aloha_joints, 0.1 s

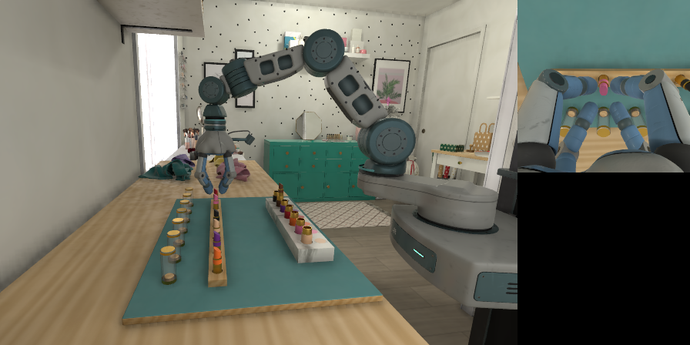R joints 42 -37 32 84 0 65 -62, 624 -146 90, 0 0 -100, 54 84 0, 30, tips 0 -24 157, 25 0 157, 0 25 157, -24 0 157. Torso joints 484. Base. Camera 466 597 282, 5 -98 -20, -100 -5 2
[0.728, -0.645, 0.550, 1.461, -0.006, 1.134, -1.078, 0.19, 0.000, -0.024, 0.157, 0.025, 0.000, 0.157, 0.000, 0.025, 0.157, -0.024, 0.000, 0.157, 0.484, 0.000, 0.000, 0.000]

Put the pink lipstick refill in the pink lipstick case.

[0.751, -0.675, 0.584, 1.474, -0.006, 1.088, -1.071, 0.19, 0.000, -0.024, 0.157, 0.025, 0.000, 0.157, 0.000, 0.025, 0.157, -0.025, 0.000, 0.157, 0.484, 0.000, 0.000, 0.000]
